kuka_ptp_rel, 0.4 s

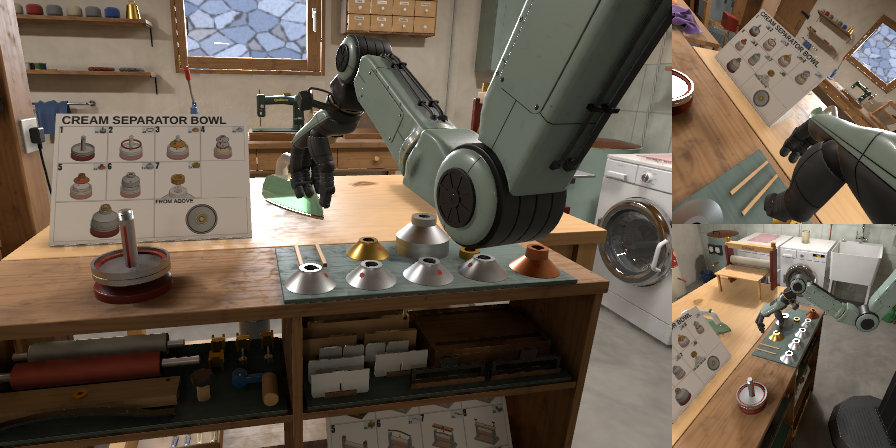R joints 14 18 101 6 -83 -9, 672 -102 1003, 0 0 -100, 100 -6 0, 62, tips 20 16 149, 27 97 150, 5 97 150, -16 97 145. Torso joints 755. Camera -19 345 1199, 77 -56 -30, -58 -81 2

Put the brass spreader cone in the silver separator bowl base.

PTP_REL {A1 12.54, A2 1.78, A3 -6.18, A4 13.13, A5 -0.22, A6 -20.41}
GRIP(61.8)
